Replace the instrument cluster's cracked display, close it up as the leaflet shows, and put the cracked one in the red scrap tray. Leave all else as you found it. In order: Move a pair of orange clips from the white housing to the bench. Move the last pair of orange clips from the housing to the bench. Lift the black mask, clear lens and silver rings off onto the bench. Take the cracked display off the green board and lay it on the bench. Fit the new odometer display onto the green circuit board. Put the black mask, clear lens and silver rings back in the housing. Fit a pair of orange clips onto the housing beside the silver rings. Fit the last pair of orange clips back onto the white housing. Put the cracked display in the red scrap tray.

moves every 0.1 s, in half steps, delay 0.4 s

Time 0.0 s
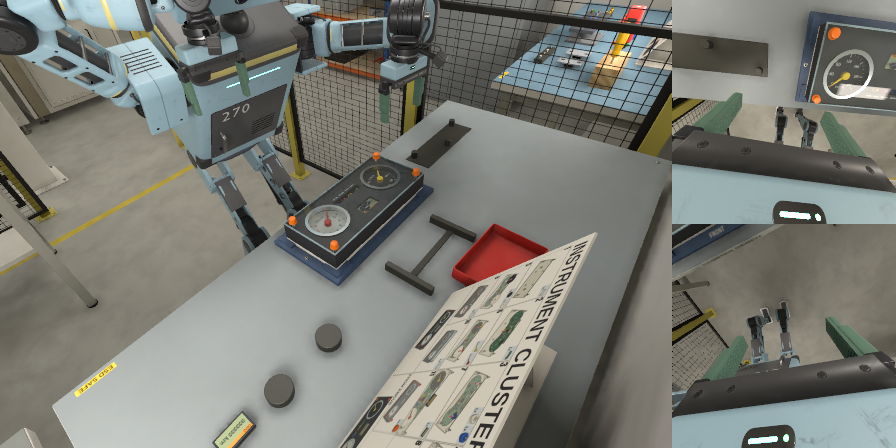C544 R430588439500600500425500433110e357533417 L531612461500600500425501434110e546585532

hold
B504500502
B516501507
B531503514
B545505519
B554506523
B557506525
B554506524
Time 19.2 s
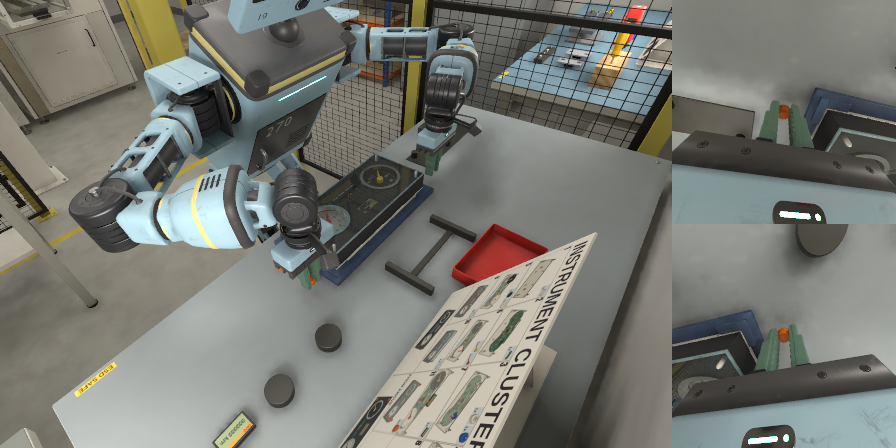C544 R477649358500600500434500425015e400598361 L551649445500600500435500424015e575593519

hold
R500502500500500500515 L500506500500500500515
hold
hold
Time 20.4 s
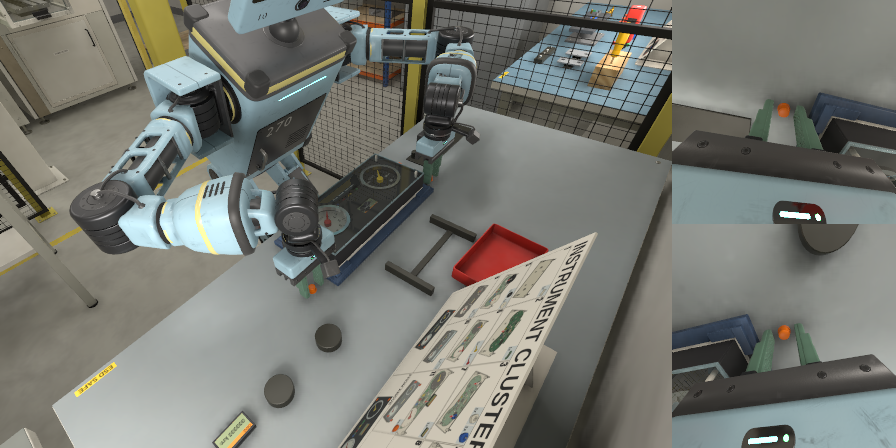C544 R477645359500600500434500425030e399596361 L551646445500600500435500424030e575592519

R511448572521500484540e489488503 L429448479482500516540e500492494
R511472586524500481540e480496503 L416470475478500520540e498504493
R514484592524500478537 L412484470475500520531
R514498586522500480500 L417498473478500520500
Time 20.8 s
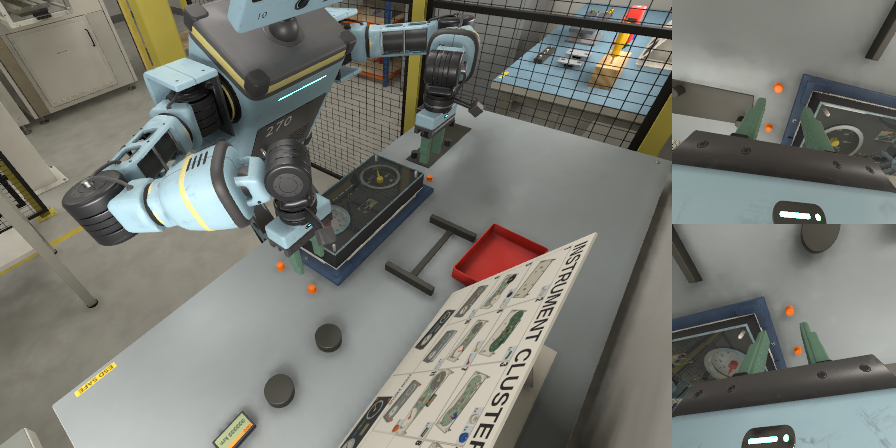C544 R478628366506600508435510425065e399591361 L543629443494600492435490424071e574584519

R511518561517500486500 L442518480483500514500
R508534532510500493500 L470532488490500507500
R504528513 L489528495
hold
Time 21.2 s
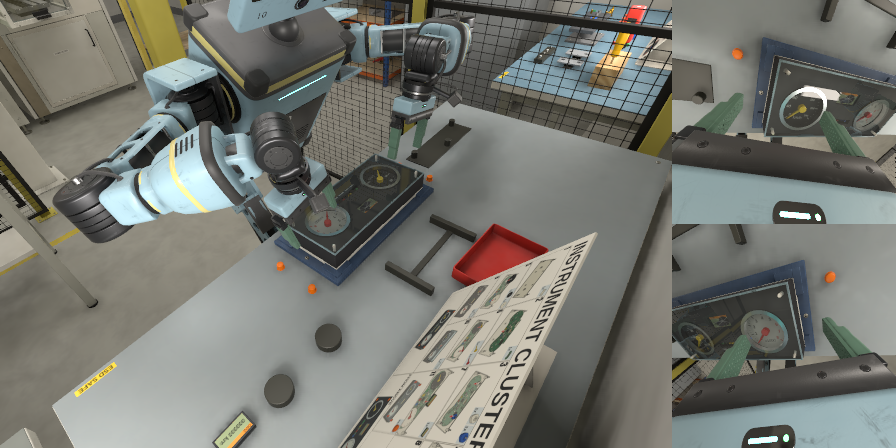C544 R480625383519596521437529428110e395592361 L527626438481596478438471427110e574587517

hold
hold
R501520501500498500500 L500520500500502500500
R504538504 L497538497500504500500
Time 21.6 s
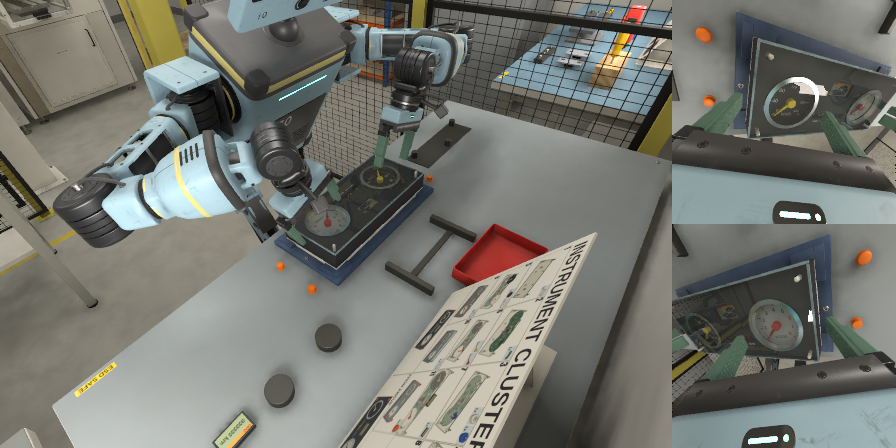C544 R481630387522594526438534429110e394594361 L523631436478594474439466429110e574591516

R509534511500498500500 L491534489
R514518517 L484518482
R516506518 L483506481
R513498518 L486498483
R513478518 L486478483
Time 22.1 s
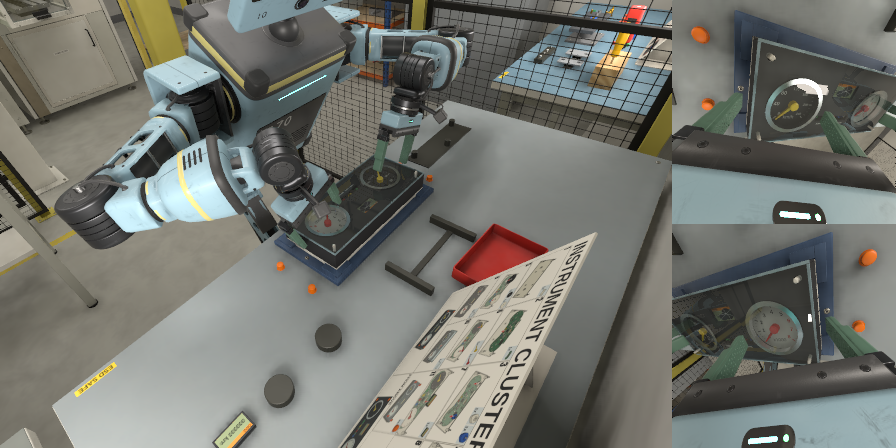C544 R482635388522594526439534428110e395596361 L522635436477594474438466430110e574594515

R513456518e513480498 L484452485e497472489
R512440517 L483436486
R512436517 L484434488
R514440517 L486438486492502509500
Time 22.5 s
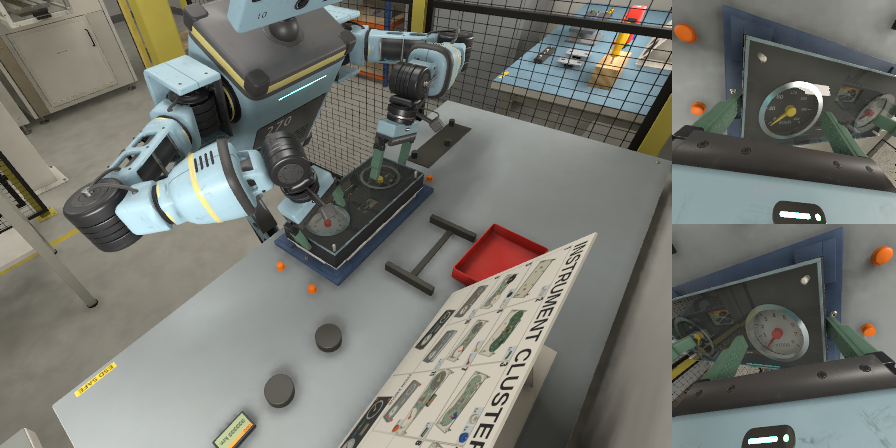C544 R484636390520595524438531428110e398596361 L520637434480595477437469429110e573593511

R513450518 L486448486
R512468517 L486466486
hold
hold
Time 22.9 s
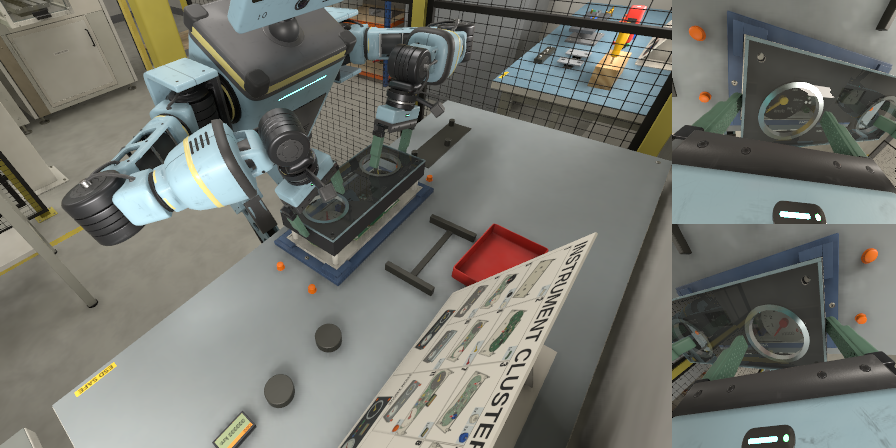C544 R484623390519596522437530428110e401591360 L520623434480595478437470428110e572585510

L484496488
R516498518 L488496489
R534496525 L507496496
R556496532 L528496502
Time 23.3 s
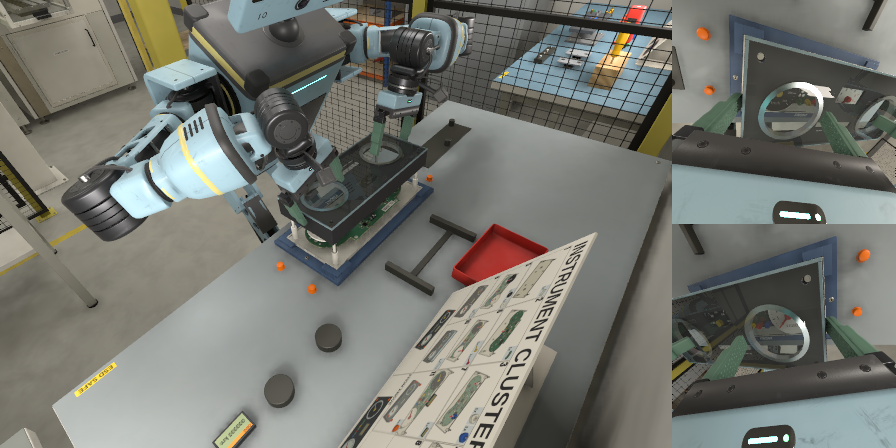C544 R484619390519596523437530428110e401589360 L521620433480595478437470429110e572584510

R571496535 L544496506
R576498537e566494500 L547496509
R574498538508498491500 L547496509
R574496538 L547494509
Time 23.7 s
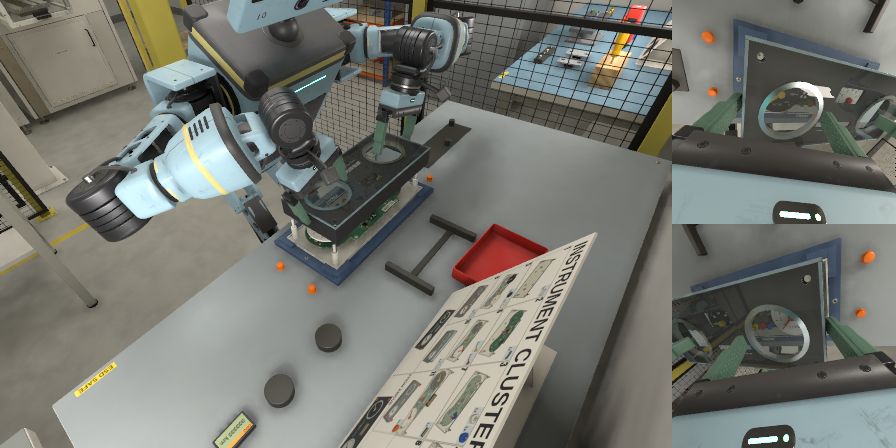C544 R488619391519596523437530428110e406589360 L525620435480595478437470429110e573585514

R574496538 L547496509e508508538
R574496538 L547496509e506504537
R574494538 L547496509
R574494538 L547496509
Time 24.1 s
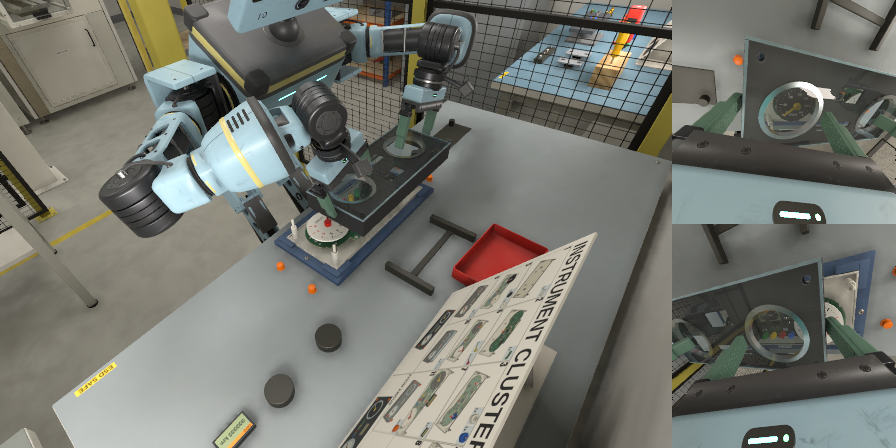C544 R503619396519595523438530428110e420588360 L540620440480595478437470428110e575586522

R574496538 L548496508
R574496538 L548496508
R574496538 L547496509
R574496538 L547496509
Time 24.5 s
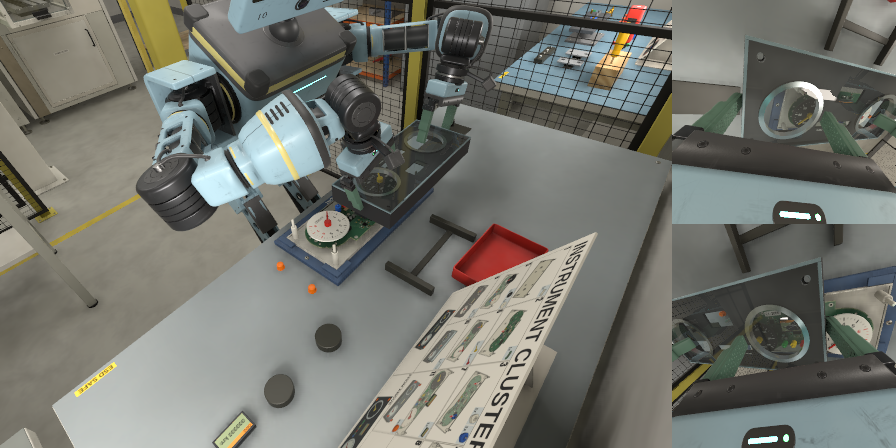C544 R515619400519595523438530428110e434587363 L551620444479595478437470428110e577587530

R574496538 L547494509
R574494538507498493500 L547496509
R573494540 L547496509
R573494540e554494536 L547496509e500500511
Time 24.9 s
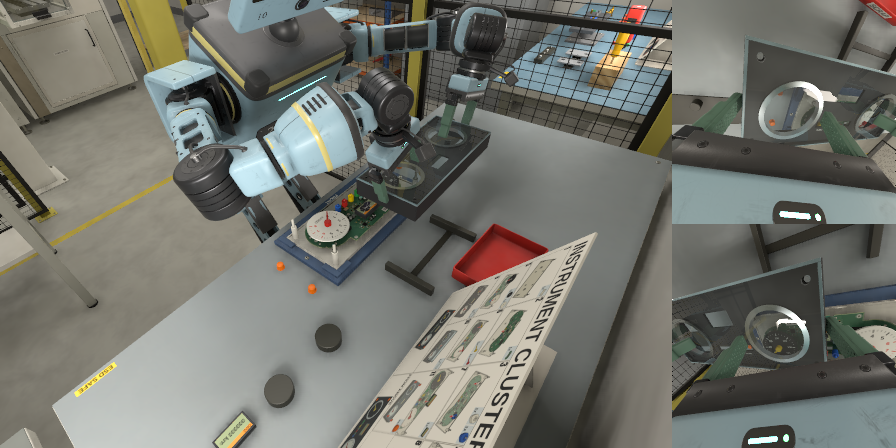C544 R528619405519595523438530428110e447586368 L565620448479595477437469428110e577588536

R571494538e552494539 L547496509e500498514
R571494538e552496541 L547496509
R573496540 L548494508
R574496538 L548496508
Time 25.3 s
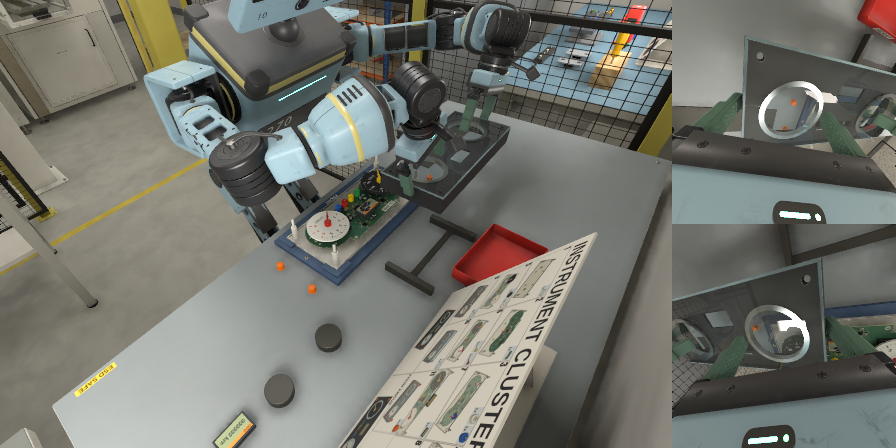C544 R543619410519595523438530427110e459585375 L579620454479595477438469428110e577589539

R571496538 L548496508
R571496538 L548496508
R571500538507498493500 L547500509
R571508538 L545508508
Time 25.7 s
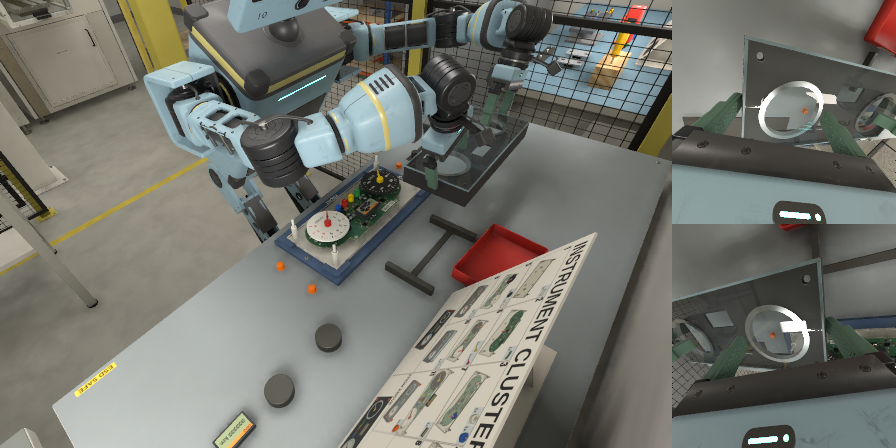C544 R555619413519595523438530427110e470583385 L591619458479595477438469428110e577588540

R560524536 L537526502
R547542532 L524542498
R532558525 L508556491
R519562521507500493500 L496562487
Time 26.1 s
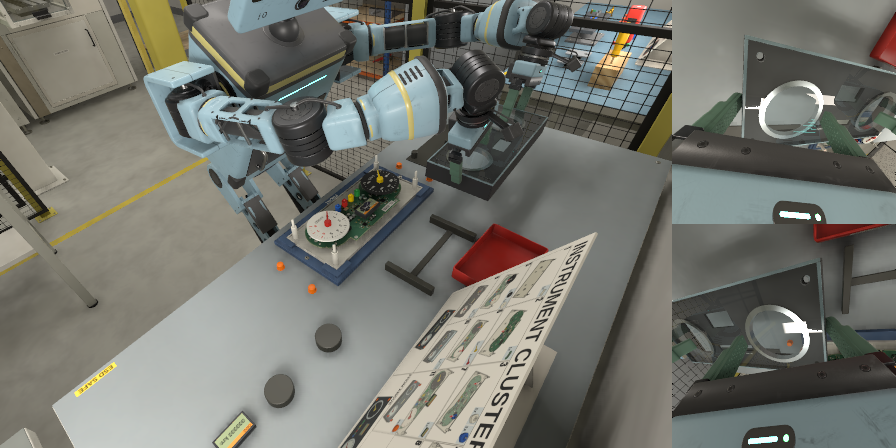C544 R568620418519595524438531427110e482582400 L604621462479595477438469428110e577588539

R512562520 L488562486e499524510
R510556518 L487556485
R509542520 L487540485
R509524520 L487526485
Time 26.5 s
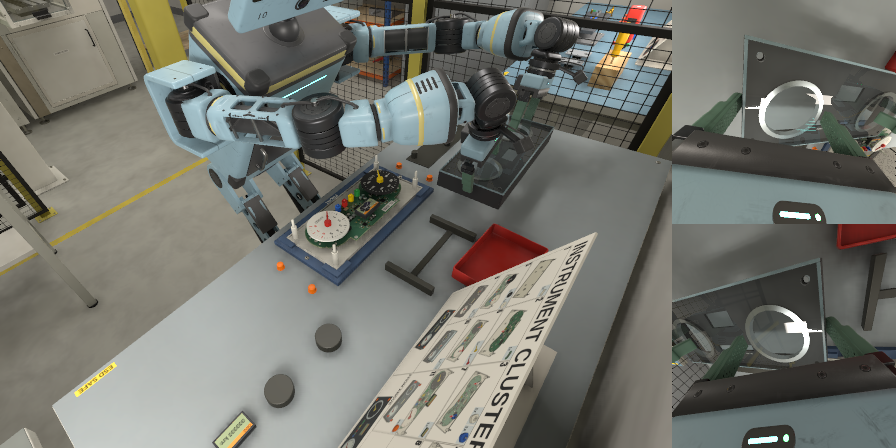C544 R573632420519595524438531428110e486588406 L609633464479595477438469428110e577594539

R507510518 L486510486
R509502517
hold
hold
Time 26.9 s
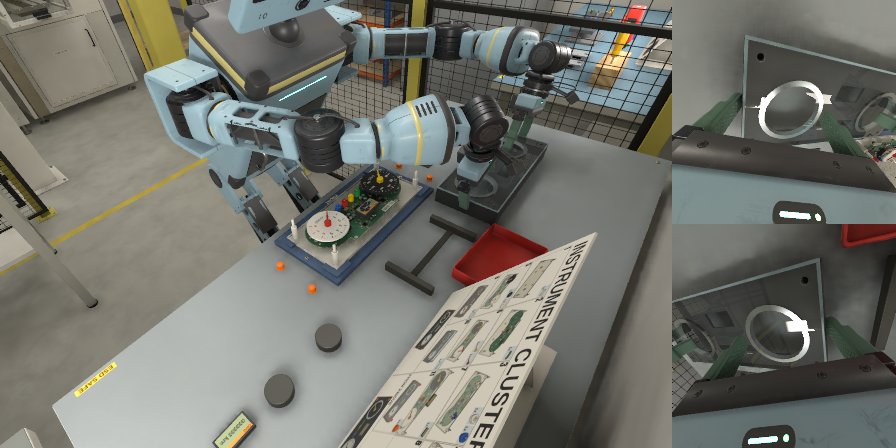C544 R573642420520595524438531428110e485594404 L609642464479595477438469428110e577597540

R499500504 L496500496
R489492495 L504494507
R487466488 L510468513
R487436485 L509438514496500501466
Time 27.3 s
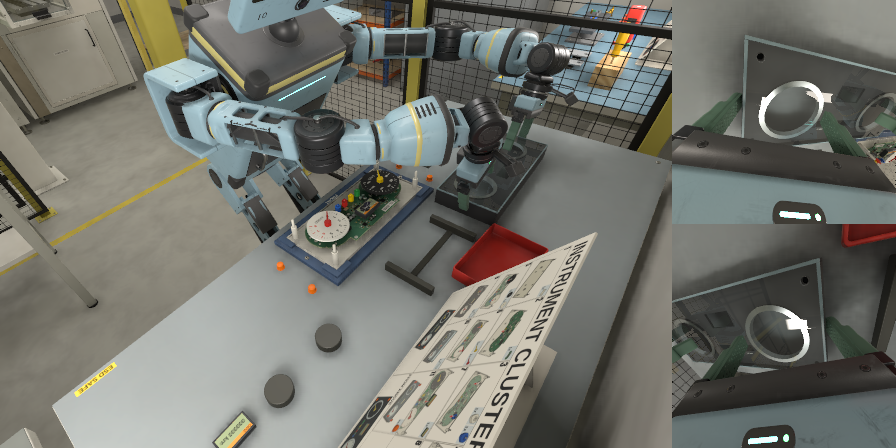C544 R573642420520595524439531427110e485594405 L609642464480595477437469428110e577597541

R480416486500500500500 L494416503
R467418479 L476416491501500499500
R441446469497500503500 L449442470506500497500e498472493
R417480456494500506500 L424478455507500496500e500484492
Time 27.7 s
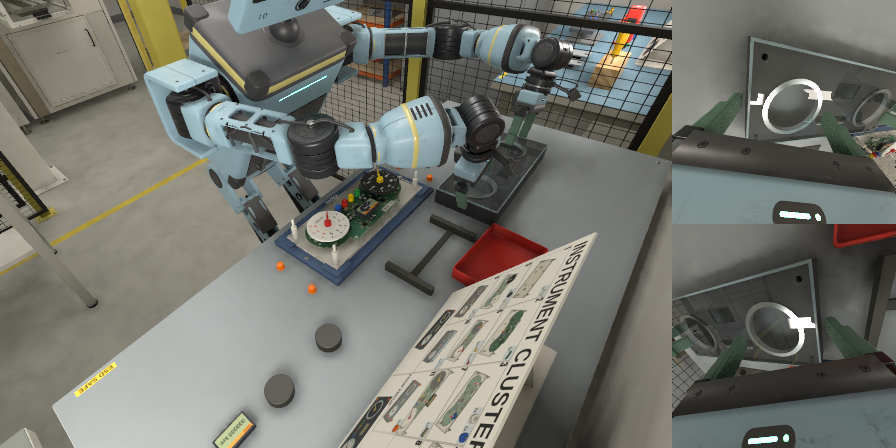C544 R570633418522594526439534428110e482591399 L611633466478594474437466430092e577595541

R407500452494500506500 L413500449507500496500e501494484
R404508452494500506500 L411506451508500494500
R404510452493500507500 L411506448508500494500
R404510452493500507500 L411508448507500496500
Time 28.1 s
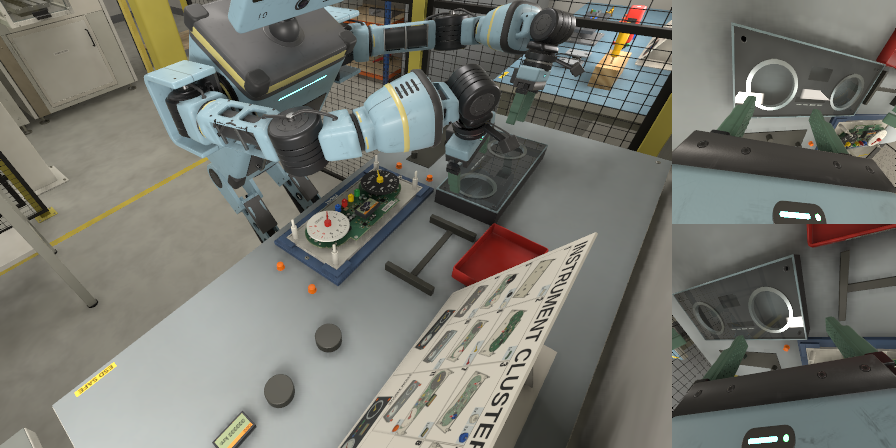C544 R559623412520595523439531427110e473585387 L601624460480595477437469429076e577589540

R404510452493500507500e418500449 L411508448506500494500
R404510452494500506500e414500453 L413506449506498494500e495490451
R404508452496500507500e416502461 L411506451507498496500e492488445
R404508449494500509500e416500466 L410504449507500496500e488488438
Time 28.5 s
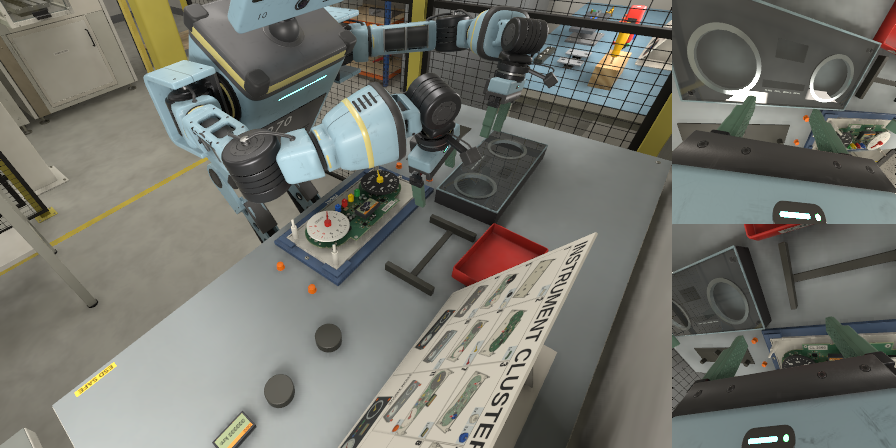C544 R539624401517597519437525426110e456587373 L581625450484597483436476427076e577589534

R406512451493500507500 L411508448508500494500e485490432
R404508452493500507500 L411506448507500493500
R404508452493502507500 L413506449507500493500
R410512455494502506500 L413504449506500494500
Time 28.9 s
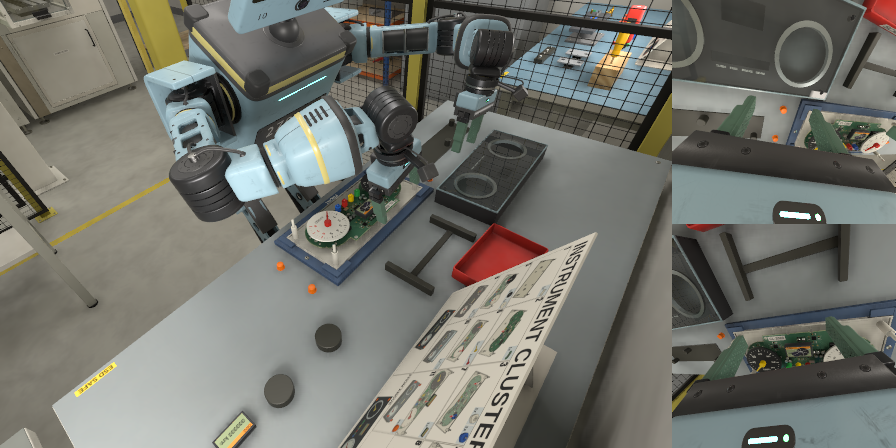C544 R516627390512598514436518425110e438587364 L560627438489599488435484426076e575587522

R427540463496500504500 L411506448507500496500
R449566473496500504500e445522497 L411506448507500496500e456486419
R473578485e470524499 L413508449507500493500
R493572496e489526500 L413508449506500494500
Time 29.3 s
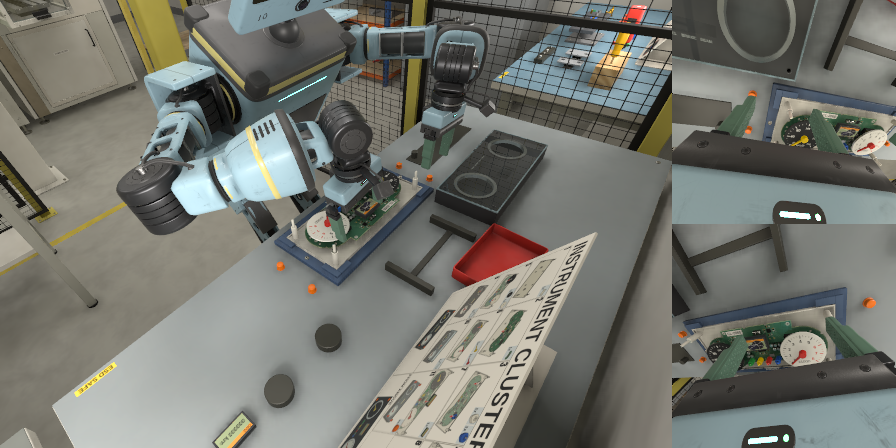C544 R496629380508599509435512425110e419588360 L541628427494600493435491425076e570585505

R499556501e497522500 L411510451506500497500
R500534500 L414512451504500496500
L429516459
R500508500 L447514468
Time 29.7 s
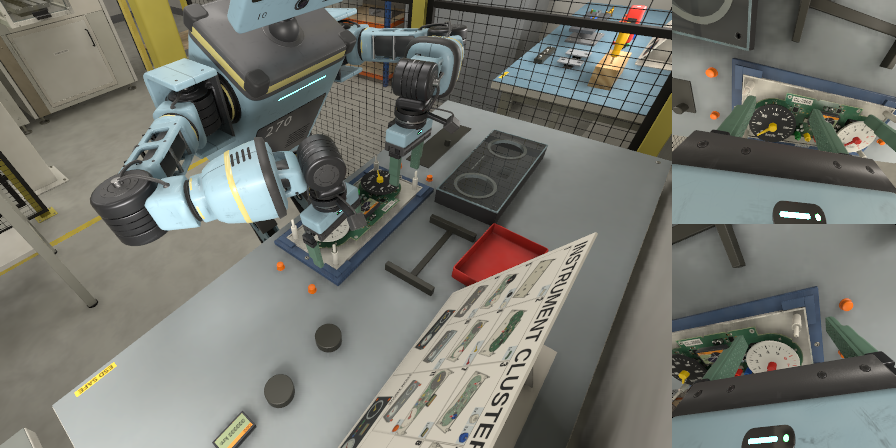C544 R491643377507599508435510425110e411594360 L524629417498600498435497424076e559583487

L471510484
hold
hold
hold
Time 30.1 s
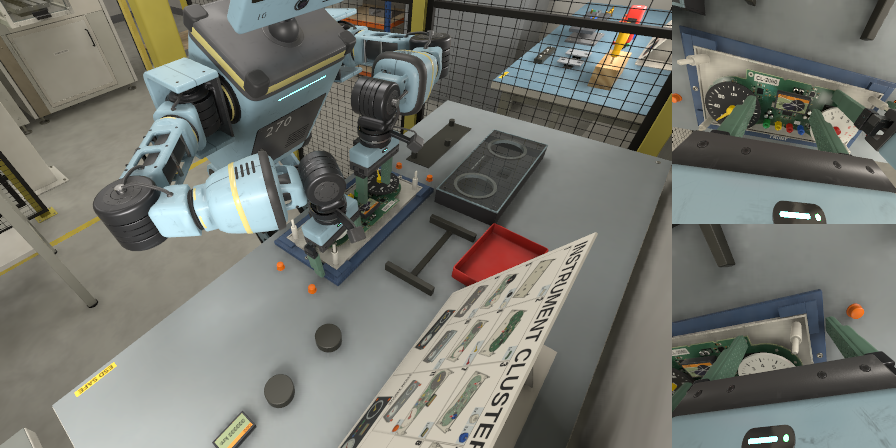C544 R491647377508599508435511425109e410595360 L508632408500600500435500424076e547584475

hold
L501522499
L501542499
L503550500
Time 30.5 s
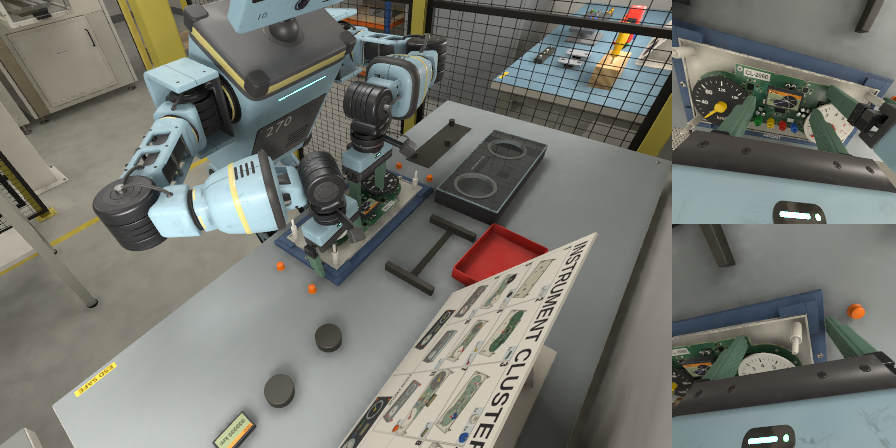C544 R491647377508599509435512425109e410595360 L507633408500600500435500424076e546584474

L503542500e501518499
L500526500e501508501
hold
hold
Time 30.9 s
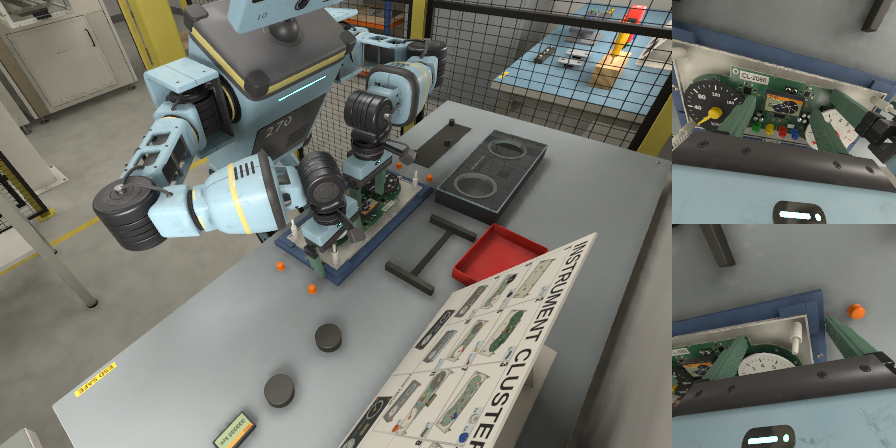C544 R491647377508599509435512425109e410595360 L507641408500600500434500424076e547588474

hold
L501500499501500501460
L501500499501500501460
L500500500500500500460
L500500500500500500460
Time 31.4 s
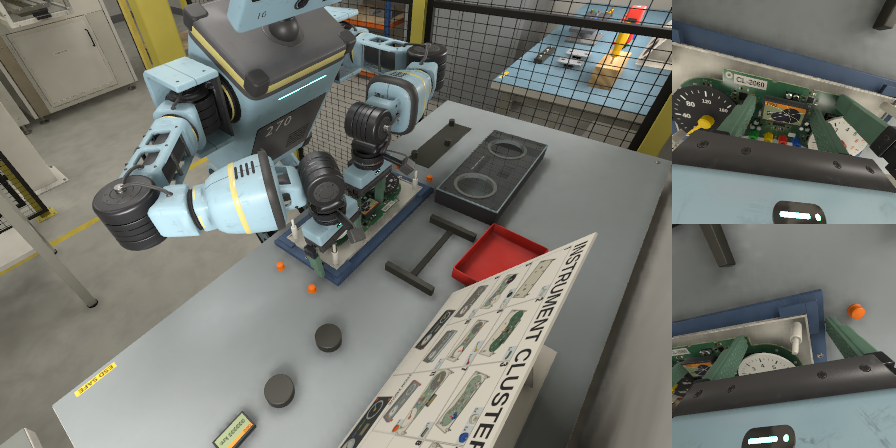C544 R491647377508599509435512425109e410595360 L507643408500600500434500424076e547589474

L500500500500500500490
L500500500500500500490
L500488500500500500490
L500464500
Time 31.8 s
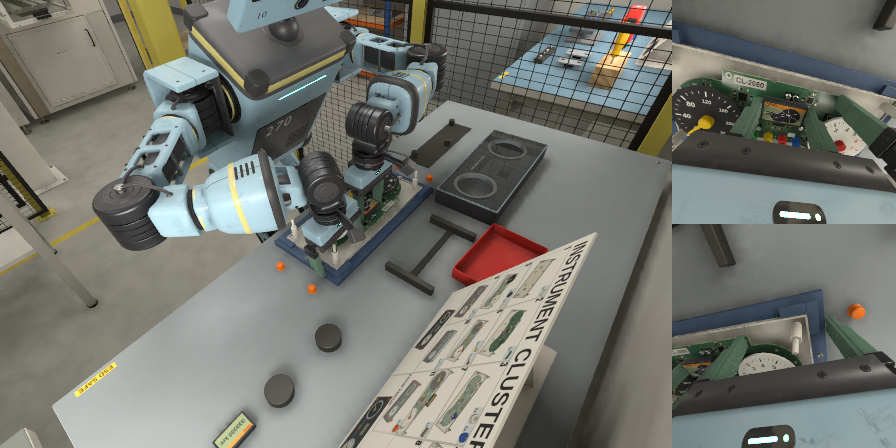C544 R491647377508599509435512425109e410595360 L507643407500600500435500424057e547589474

L500448500
L500448500
L500462500
L501482499
L501496499
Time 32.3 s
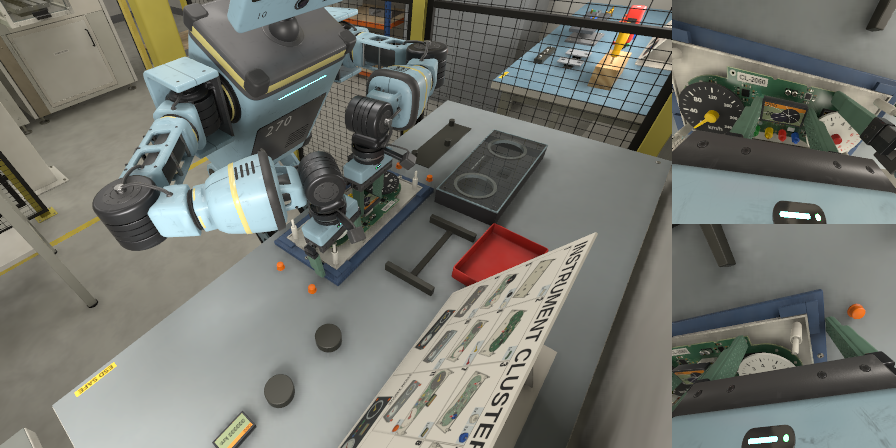C544 R491647377508599509435512425110e410595360 L507635408500600500435500424057e547586474

hold
hold
R500478497 L522496518
R500448497497500503460 L545492537e545490543
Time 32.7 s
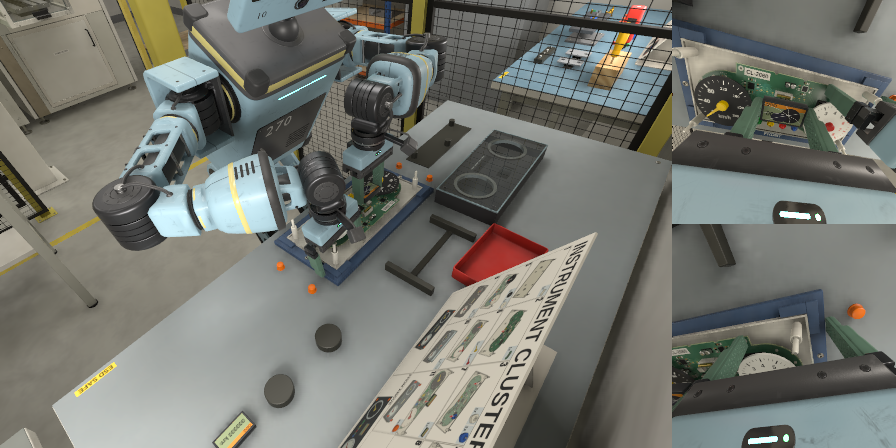C544 R491647377508599509435512425110e410595360 L507631408500600500435500424057e546584474

R497420492499504501460 L567488554
R490416479499512501460 L575490564500500500500
R479440458500522503463 L579496568
R473472441500530503500 L580500566
R470494433500534503500 L580502566e550504578
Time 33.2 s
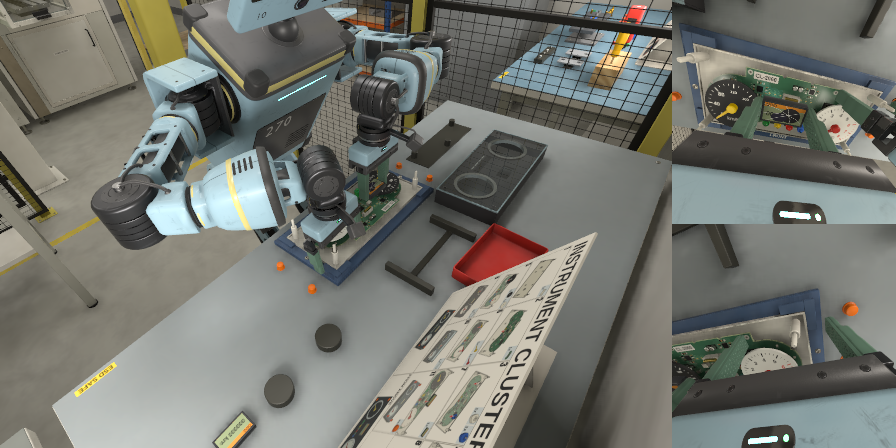C544 R490638376507599508434511426087e411591360 L516630414500600500435500424057e554582482

R470502433500536503500 L579502568e544500581
R469504434500536503500 L580500569e540502586
R469504434500534503500 L580500566e533506581
R469504431500534503500 L580500566e527506582
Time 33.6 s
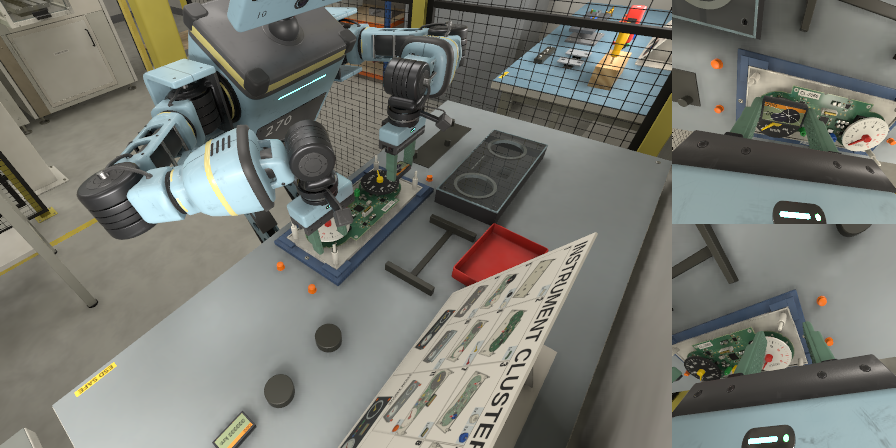C544 R485629365507600506420509441050e405589360 L533629429500600499435499424057e566584498

R470504433499536504500 L579502568e521506579
R469504434499536504500 L578506566e517508580
R469504434500534503500 L573518562e513514576
R469504434499534501500 L557538547
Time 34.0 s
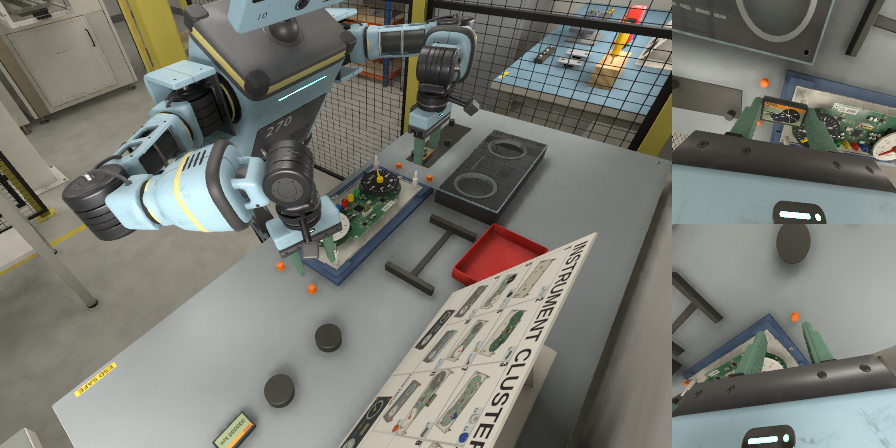C544 R479630352507600505408508461050e400589361 L548629441499600500435499424057e574585517

R468506433499534501500 L537560530
R469504431500534503500 L519572515
R470504433500534503500 L507574504
R472504434499536504500 L503566500
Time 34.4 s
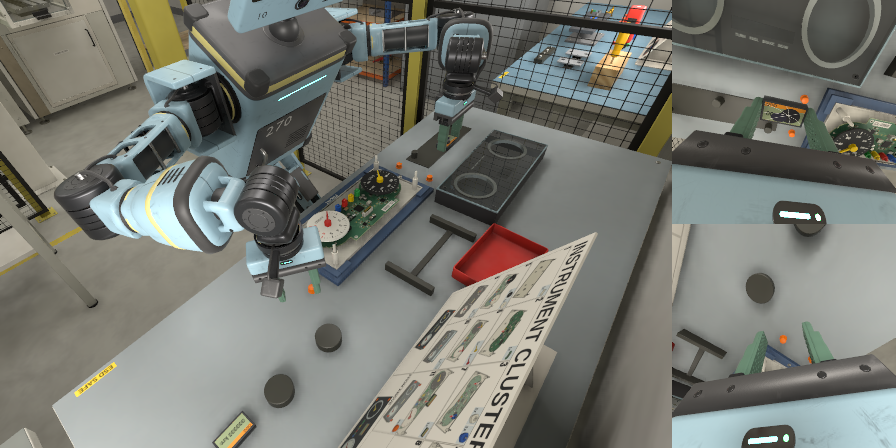C544 R472631336505600503401506489050e397589361 L565634456499600500435499424057e577588532

R469504434499536504500e510490498 L500554500
R469504434499534501500 L500532500e500508503
R469502434499534501500
R469504434500536503500 L500504500
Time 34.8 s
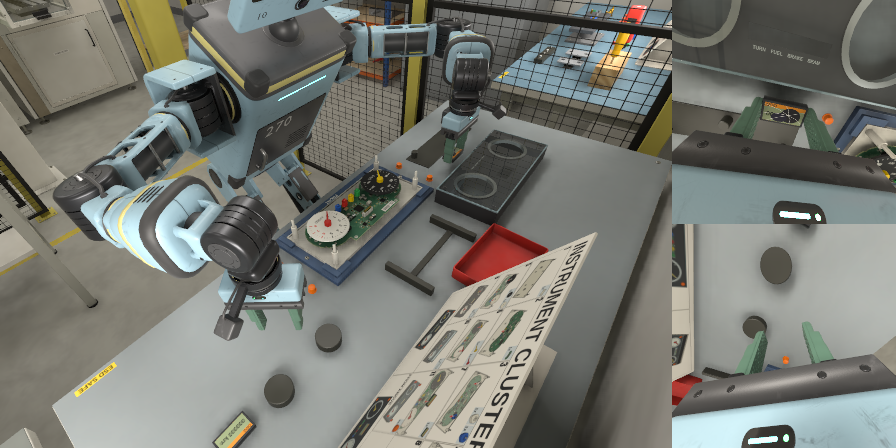C544 R466632323504600502401504512050e398590361 L568647458499600500434500424057e577595535

R470506433499534504500
R470506433499534504500
R472504434500534503500
R476504444499528501500
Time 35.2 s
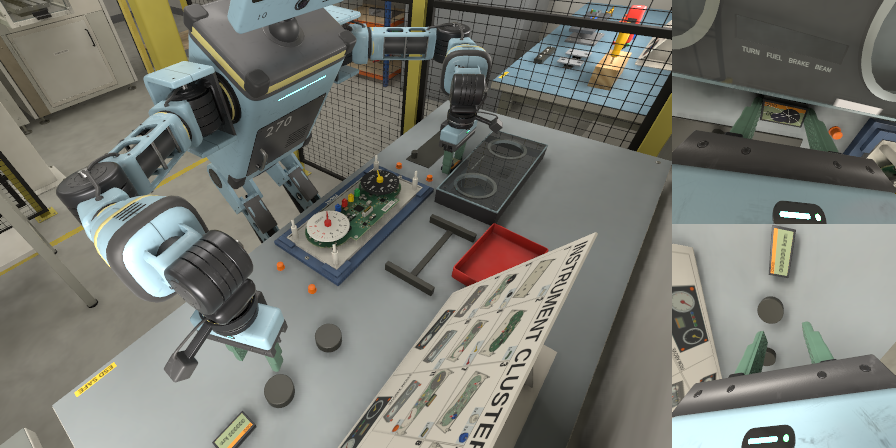C544 R458632307502600501409502541050e402588360 L568652458500600500434500424057e577596535

R484504459497520503500
R491502478497512503500
hold
hold
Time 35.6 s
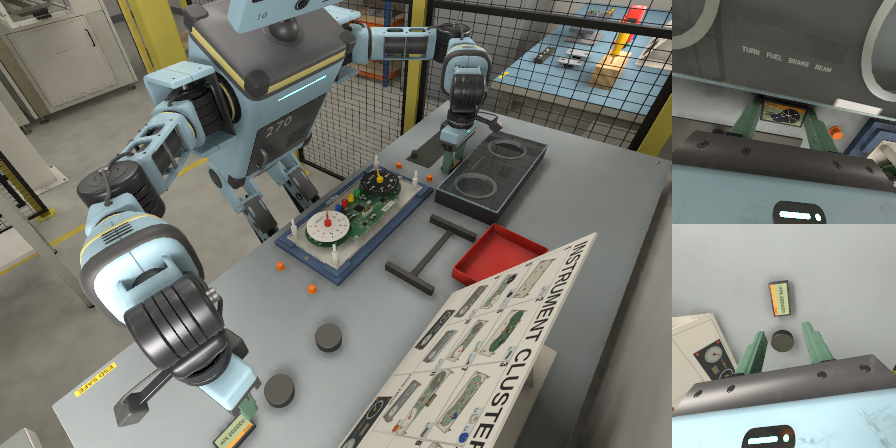C544 R452633295501600501420500560050e413587360 L568652458499600500434500424057e577596535

hold
R499520501 L500504500500500500519
R497542503500498500500 L500500500
R496562504 L500476500
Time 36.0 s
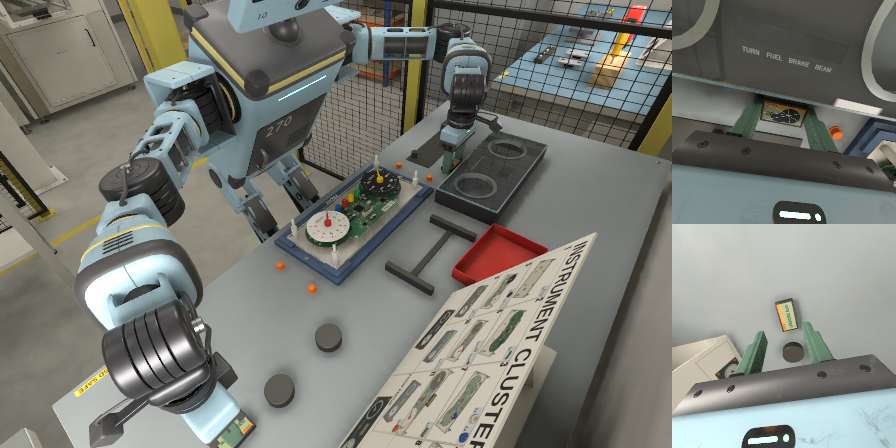C544 R450634291500600500425500566050e417587360 L568652458500600500434500424057e577596535

R496568507 L500446500
R497560506 L499420499
R499546501 L499408499
R501524501 L500416500e499458499
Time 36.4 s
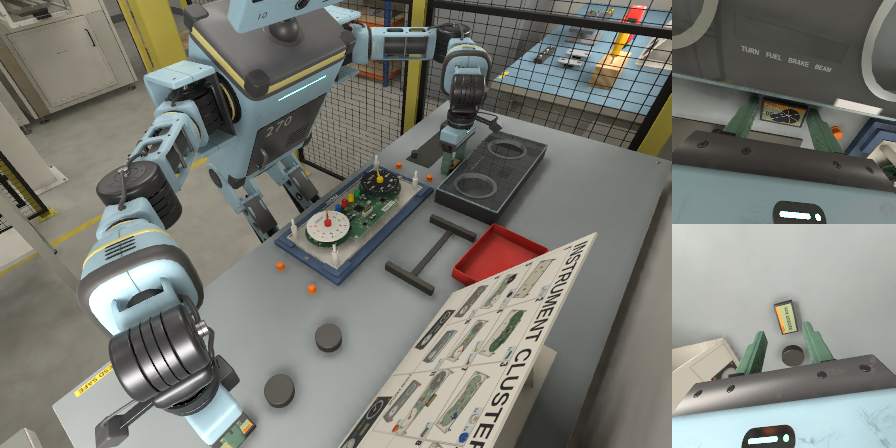C544 R450640292499600500424500565050e414591360 L568652458499600500434500425076e577595535

R501508501 L500438500
L499466501
hold
hold
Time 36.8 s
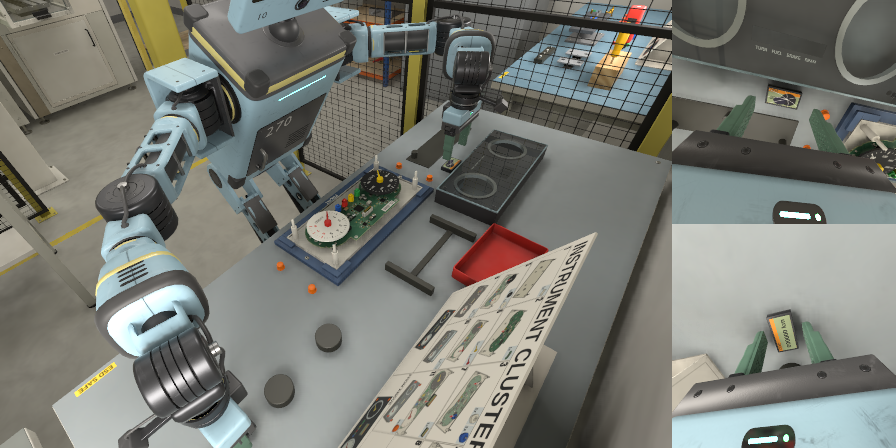C544 R450651292499600500424500565050e412595360 L568635458500600500435500424076e577588535

R500500500500500500460
R500500500500500500460
R500500500500500500460
R500500500500500500468
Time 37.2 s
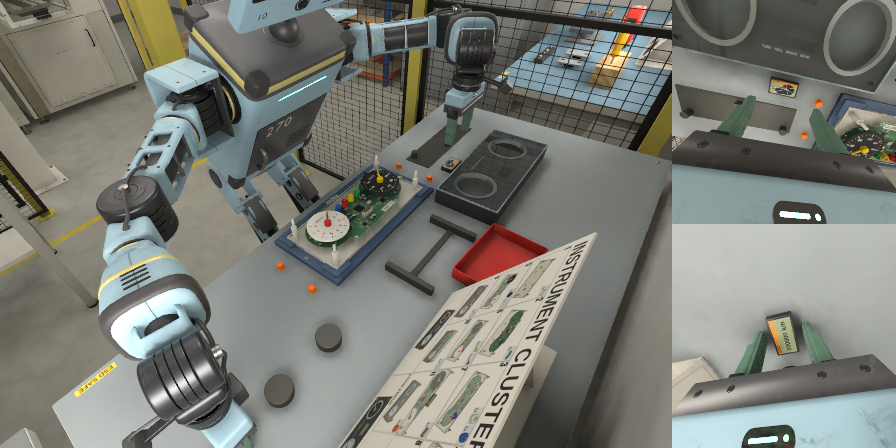C544 R450652293500600500424500565050e412595360 L568629458500600500435500424076e577585534

R500496500
R500472500
R500446500
R500428500
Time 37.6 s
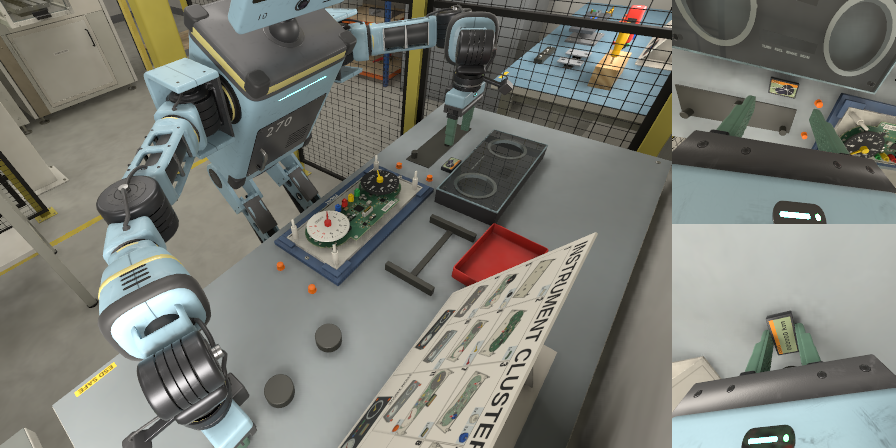C544 R450652293500600500424500565031e412595360 L568629458500600500435500424076e577586534

R499420501
R500426500500498500500
R500442500
R500468500
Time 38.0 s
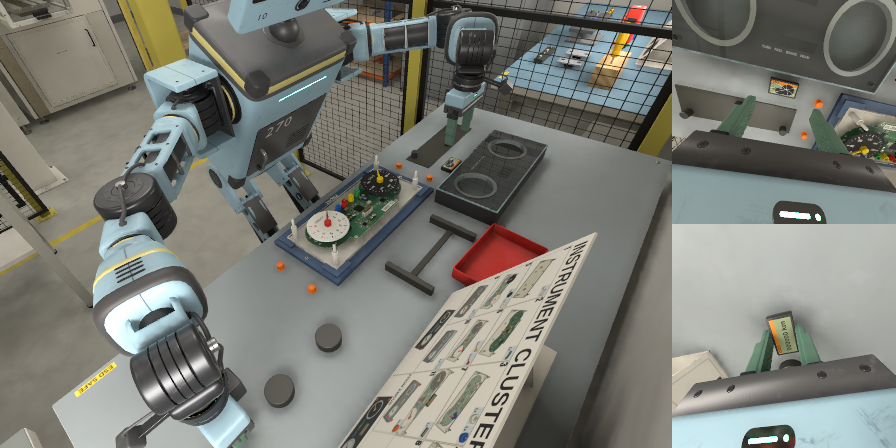C544 R450642292500600500424500565031e412591360 L568629458500600500435500424076e577586534

R500488500
hold
hold
R513500527
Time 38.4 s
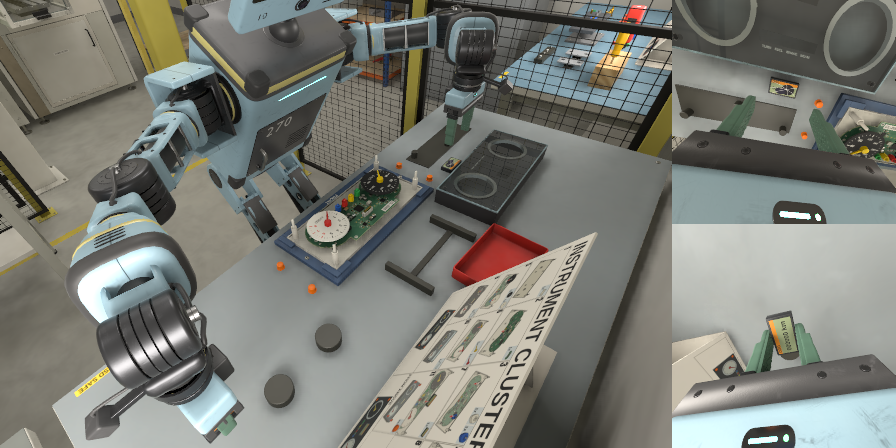C544 R450629293500600500424500565031e414586360 L568629458500600500435500424076e577586534

R528500555
R537500577
R543500591
R547500598e465504502
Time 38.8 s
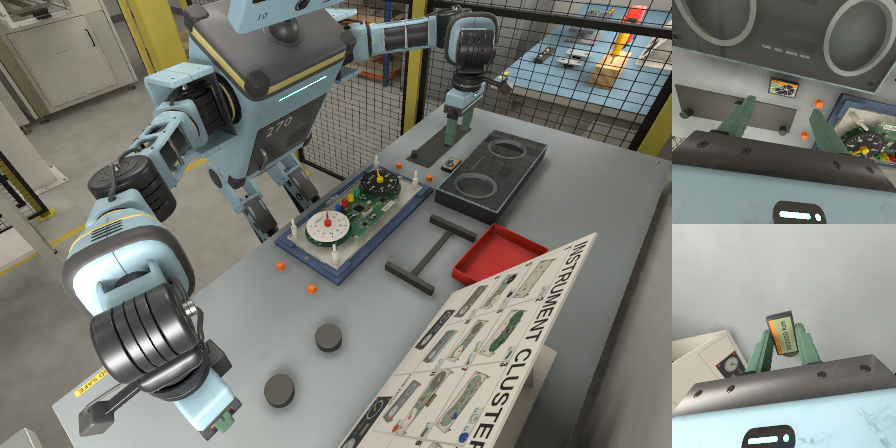C544 R450629293500600500424500565031e411586360 L568629458500600500435500424076e577586534

R550500598e479498502
R550500598e492498500
R548500600503502500500e497500500
R550498598
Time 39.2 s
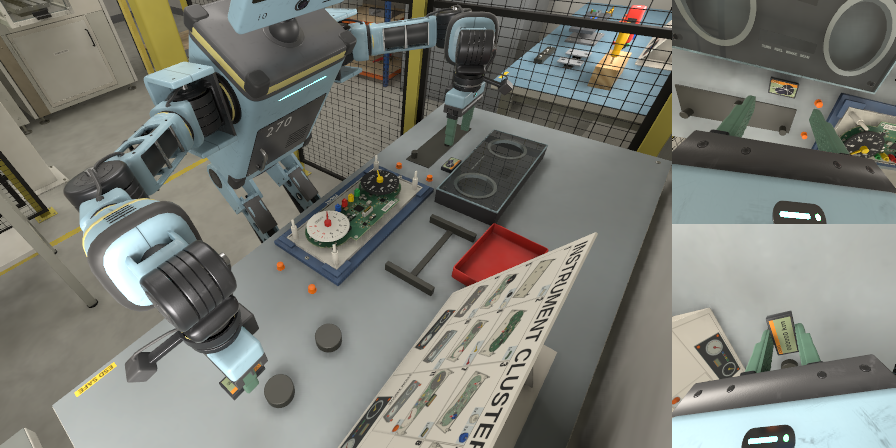C544 R458629310500600499424501565031e400588361 L568629458500600500435500424076e577585534

R550500598
R550500598
R548500597
R548500597
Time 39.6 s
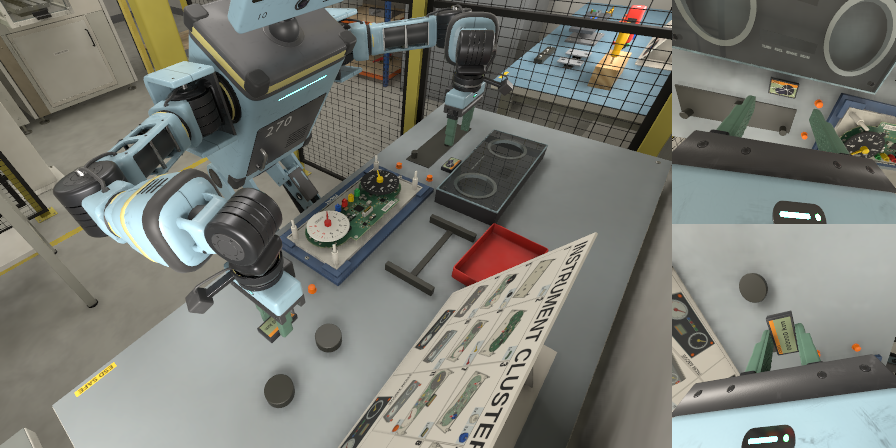C544 R470629334500600499424500565031e399587361 L568629458500600500435500424076e577586534

R548500597e541490498
R548500597
R548500597
R548502597
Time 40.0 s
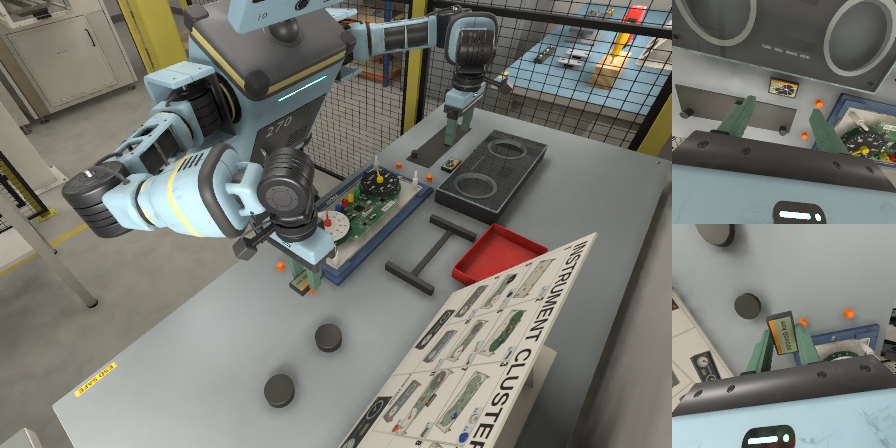C544 R480629352500600500424500565031e405588360 L568629458500600500435500424076e577585534

R550500595
R548500594
R547504592e571490513
R545514588
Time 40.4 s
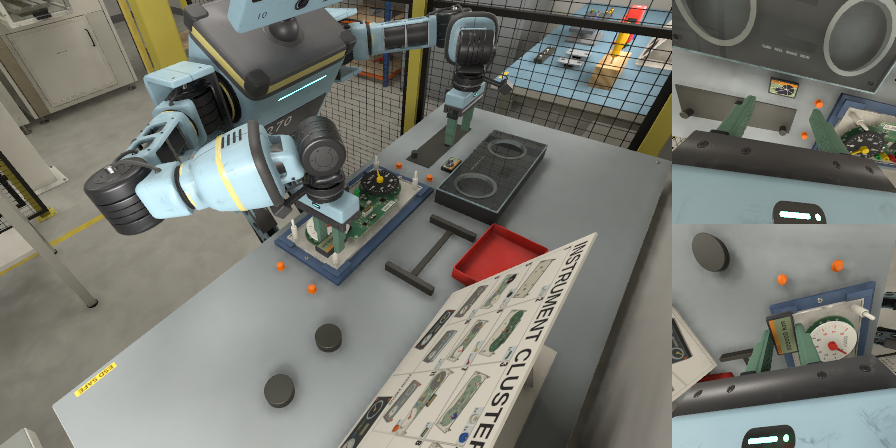C544 R490629373500600500424500565031e417586360 L568629458500600500435500424076e577585534

R543522583
R534528569501500501500
R525528552
R513518527
